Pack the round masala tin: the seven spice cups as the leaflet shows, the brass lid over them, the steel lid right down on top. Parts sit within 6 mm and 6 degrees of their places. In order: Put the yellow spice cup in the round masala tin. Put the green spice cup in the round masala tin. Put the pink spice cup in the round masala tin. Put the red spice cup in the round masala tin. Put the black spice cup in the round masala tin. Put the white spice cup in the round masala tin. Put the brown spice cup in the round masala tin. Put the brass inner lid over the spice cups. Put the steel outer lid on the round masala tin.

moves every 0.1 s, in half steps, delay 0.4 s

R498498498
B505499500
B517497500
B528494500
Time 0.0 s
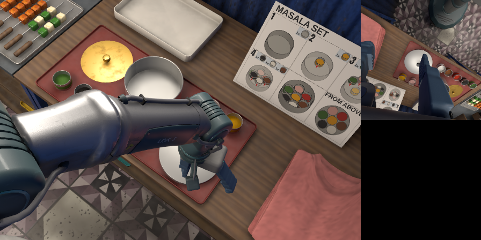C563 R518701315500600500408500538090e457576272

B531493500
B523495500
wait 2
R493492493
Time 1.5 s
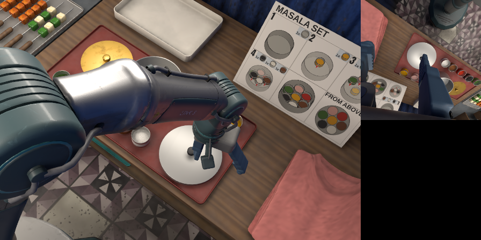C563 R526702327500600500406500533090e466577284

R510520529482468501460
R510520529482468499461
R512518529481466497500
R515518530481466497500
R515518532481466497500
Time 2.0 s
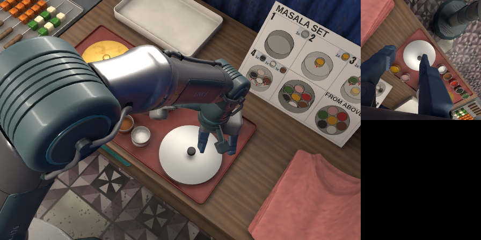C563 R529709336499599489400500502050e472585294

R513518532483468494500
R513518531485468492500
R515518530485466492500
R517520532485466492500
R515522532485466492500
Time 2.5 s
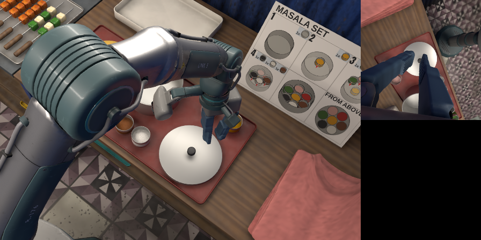C563 R534715345508596473404500471017e476594307

R515522532486466490500
R515522532486466488500
R515522530488464488500
R515526530490464487500
R515528530490464487500
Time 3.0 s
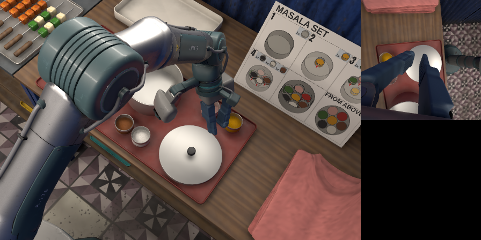C563 R539721354525590465419500442017e476603317

R512530529490466487500
R512532527492466487500
R512534525494464487500
R509536523496464486500
R509536521496464488500
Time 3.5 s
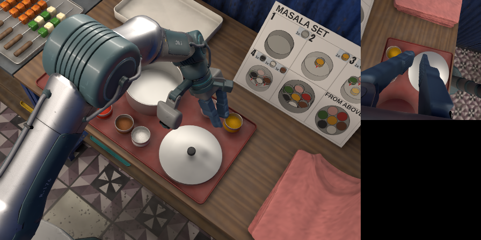C563 R543729362546583467442499418017e474610325

R509540517496464488500
R506538515499464490500
R501530510499472492500
R501520504499482496500
R500508502502490498500
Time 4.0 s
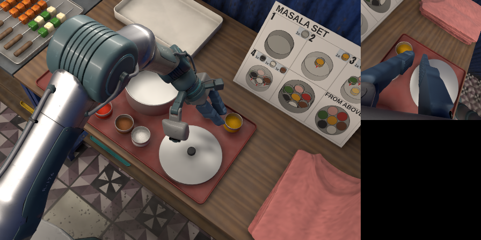C563 R546740369563575482473500404017e473616330

R500500498
hold
hold
hold
hold
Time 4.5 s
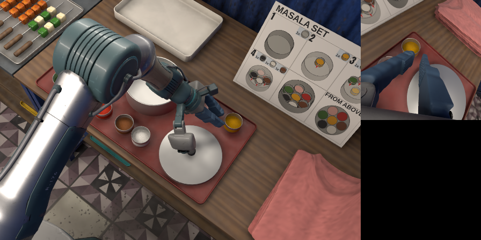C563 R547745370568573492488500401017e474618331

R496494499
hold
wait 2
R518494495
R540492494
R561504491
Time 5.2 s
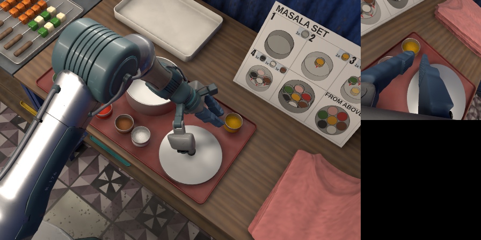C563 R547745370568573492488500401017e474618331

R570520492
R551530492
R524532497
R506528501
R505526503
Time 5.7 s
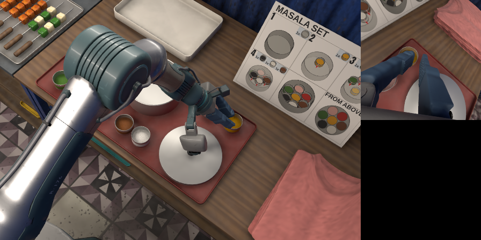C563 R559747369568573492488500401017e481622329

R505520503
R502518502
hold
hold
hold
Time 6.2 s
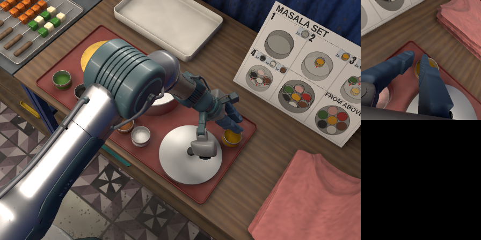C563 R563754370568573492488500401017e484629330

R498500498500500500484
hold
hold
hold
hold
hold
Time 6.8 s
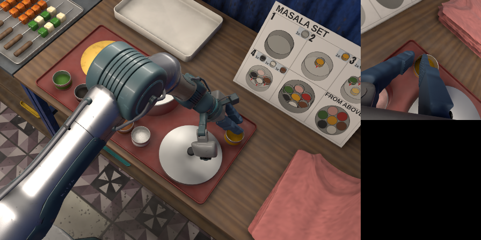C563 R564756370568572492488500401016e485631331

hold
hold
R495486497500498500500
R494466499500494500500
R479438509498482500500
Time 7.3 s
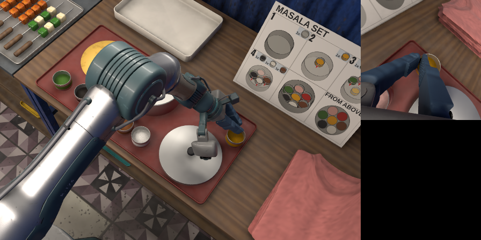C563 R564755370568572492488500401004e485631331

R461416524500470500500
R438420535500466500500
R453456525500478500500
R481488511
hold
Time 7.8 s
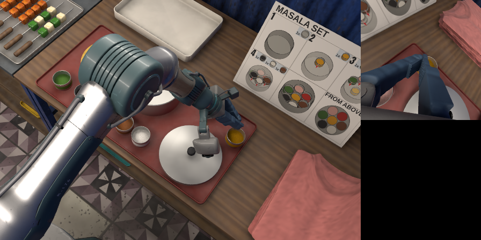C563 R560744373569573501501500400000e481619327

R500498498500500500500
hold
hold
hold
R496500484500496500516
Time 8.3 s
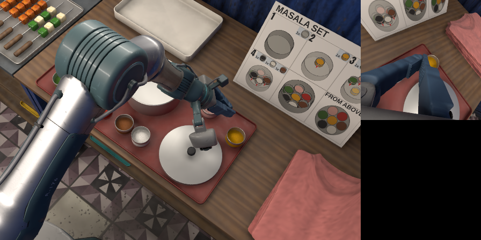C563 R554739376568573507511500401000e477614326

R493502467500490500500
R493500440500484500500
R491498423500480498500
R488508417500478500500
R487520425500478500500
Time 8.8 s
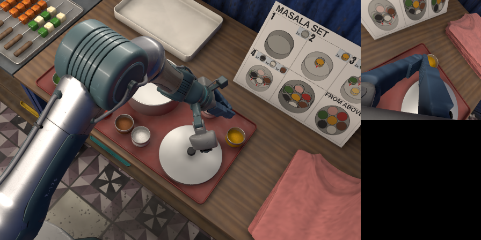C563 R553739374568573509513500401000e477613325

R491530449500482500500
R492530473500488500500
R495518491
R497504496
R498496498500500500500
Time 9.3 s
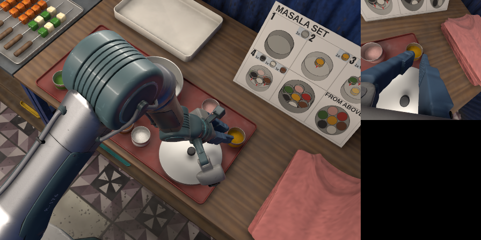C563 R551743354565573523533500406016e484607314

hold
hold
R512494502
R527492508
R551496517
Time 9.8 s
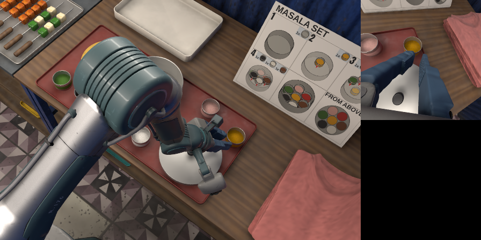C563 R551746353564573524535500406016e486609314

R566500523
R557514518
R536526511
R517526508
R507522505
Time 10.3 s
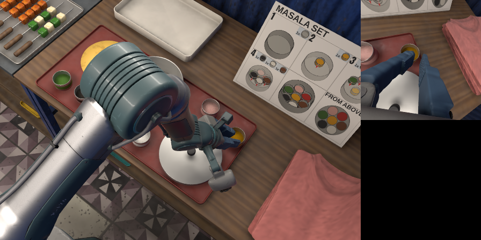C563 R561746356564573524535500406016e490612313

R501520504
R501520504
R499516504
R498510502
R498504500
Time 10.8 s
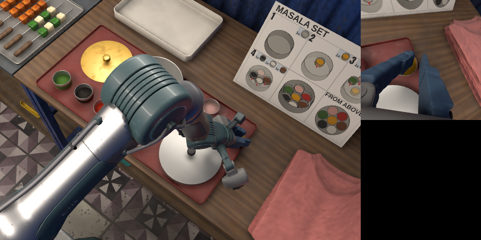C563 R567753359564573524535500406016e494620315

hold
hold
R498496498500500500484
hold
hold
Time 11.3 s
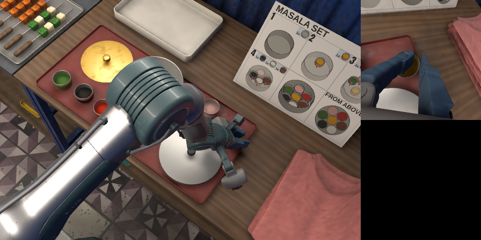C563 R568756360564573524535500406016e495623316

hold
hold
hold
R496482501
R490466503500498500500
R467452521500492500500
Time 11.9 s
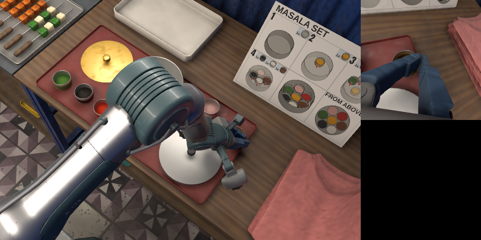C563 R568756360564573524535500406002e495623316

R443448541500488500500
R427450551500486500500
R421456554500484500500
R419460556500484500500
R418464559502484500500
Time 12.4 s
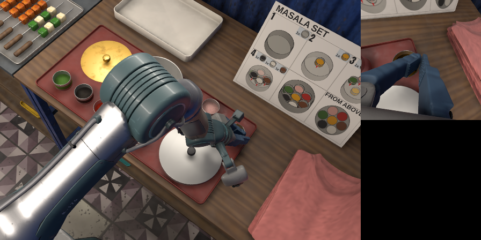C563 R563749363563573527539500408002e489615316

R418466559502482500500
R418468559500482500500
R416470559500484500500
R414474559500484500500
R414478559500484502500
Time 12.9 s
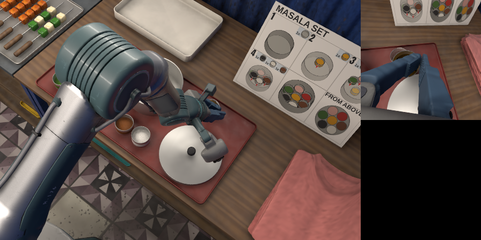C563 R542739378559573535551500414002e475606321

R416482559500484502500
R416490559502484500500
R421502556502484500500
R441512541500488502500
R465514523500490502500
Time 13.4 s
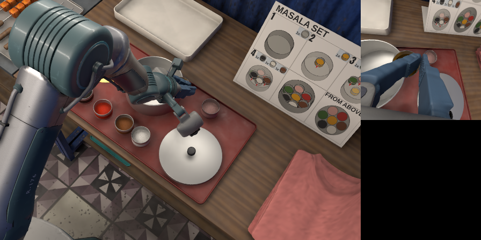C563 R519732395553573543564500423002e461602325

R483508509
hold
R500498498
hold
hold
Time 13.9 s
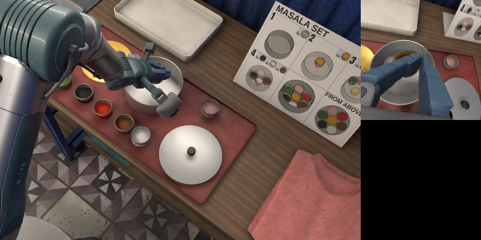C563 R504734406548573549572500430002e456604330

R500496498
R499502496
R501514494
R501534492
R501556496
R500564498
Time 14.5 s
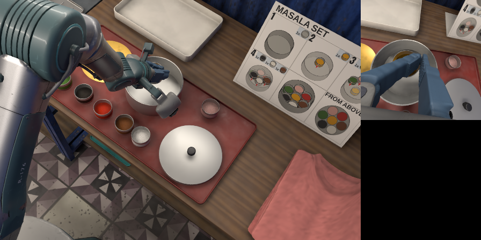C563 R503735406547573550572500431002e456604330

R500556498
R498540498
R497532496
R497522496
R500514498
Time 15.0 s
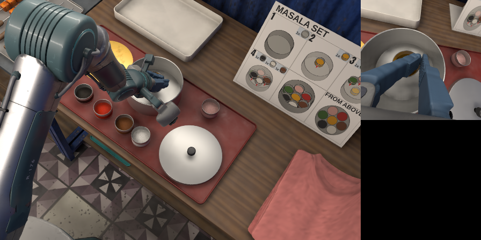C563 R504749406547573549572500431002e458615337

R500508498
hold
hold
R500500498500500500510
R500500498500500500504
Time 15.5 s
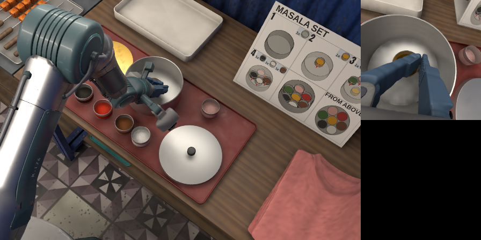C563 R504755405547573550572500431002e459619339

hold
hold
hold
hold
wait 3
R499482496
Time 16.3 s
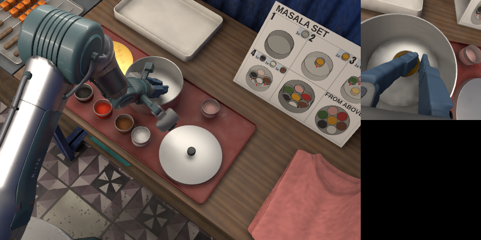C563 R504756405547573550572500431010e460620339

R501466494
R493444495498506502500
R483432496496514503490
R461442498495518505500
R441460500493520507500
R432476502491522509500
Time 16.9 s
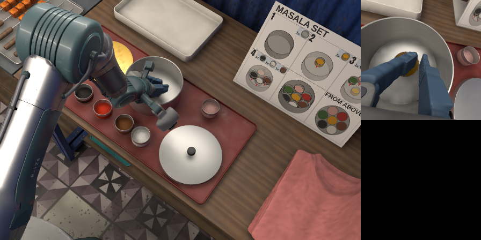C563 R504752405547573550572500431010e459617338

R430484502492522511500
R426490503492522513500
R421494501492522515500
R415498500490524518500
R409500501491528520500
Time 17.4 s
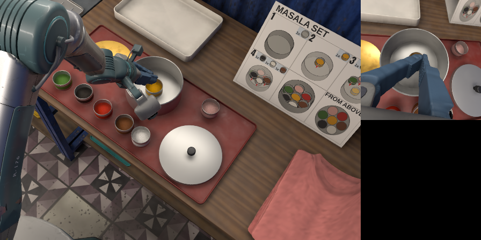C563 R491740405551578536558500419000e445606335

R405504502491528522500
R403506502491528524500
R406508504492528525500
R408510503494526525500
R409510503496526525500
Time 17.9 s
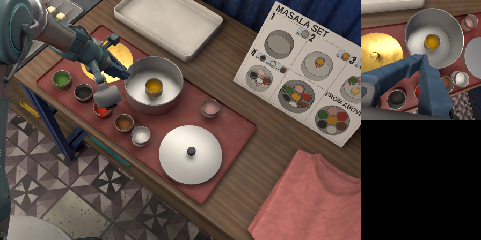C563 R468739407545588518538500407000e433606337

R409512503498526527500
R412514505498526527500
R412514505498526527500
R416518504500526528500
R422520505502524526500
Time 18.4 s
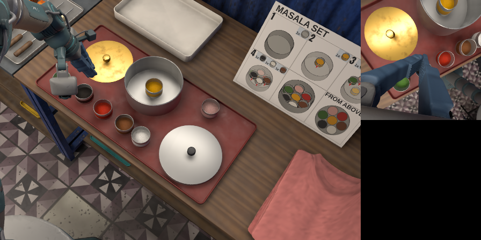C563 R442742408527596504513500401000e425610340

R442518504503520520500
R464514501502514514500
R486506498
R497500496501502504500
hold
